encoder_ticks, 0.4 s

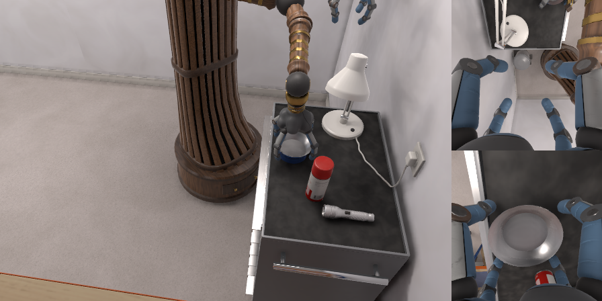R joints -48 84 102 91 102 79 130, 748 -168 1007, 6 6 -100, 99 9 7, 154, tips 0 -87 179, 86 0 179, 0 87 179, -86 0 179. L joints 40 112 -77 100 -66 98 -26, 638 124 1402, 1 0 -100, -1 -100 0, 101, tips 0 60 179, 60 0 179, 0 -60 179, -61 0 179. Torso joints 456. Camera 1356 -938 2005, -54 40 -74, 59 80 0
1499,3004,3204,3085,3205,2942,3523,154,0,-87,179,86,0,179,0,87,179,-86,0,179,2501,3326,1176,3190,1295,3163,1756,101,0,60,179,60,0,179,0,-60,179,-61,0,179,456

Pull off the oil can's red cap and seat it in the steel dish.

1528,3055,3195,3147,3248,2984,3418,164,0,-91,179,92,0,179,0,92,179,-92,0,179,2496,3326,1173,3190,1294,3161,1761,102,0,61,179,61,0,179,0,-61,179,-61,0,179,456
